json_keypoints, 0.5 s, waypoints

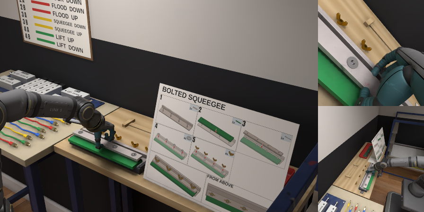R 527 63 38, 0 1 -100, 100 3 0, 14, tips 14 21 91, 14 57 91, 5 38 53. Base. Camera -307 -802 784, 71 54 -45, 60 -80 -2
{"arm": {"points": [526.7, 62.3, 158.3, 509.9, 62.8, 38.2, 544.0, 63.7, 38.3], "thumb": [14.4, 20.6, 90.9], "index": [14.5, 56.6, 91.3], "middle": [5.0, 38.0, 53.0]}, "base": [0.0, 0.0, 0.000]}

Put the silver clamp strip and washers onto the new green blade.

{"arm": {"points": [525.9, 59.5, 156.1, 516.3, 60.2, 36.1, 536.3, 60.8, 36.1], "thumb": [14.5, 29.0, 87.6], "index": [16.2, 47.0, 86.7], "middle": [5.0, 38.0, 52.9]}, "base": [-0.2, 0.1, 0.000]}
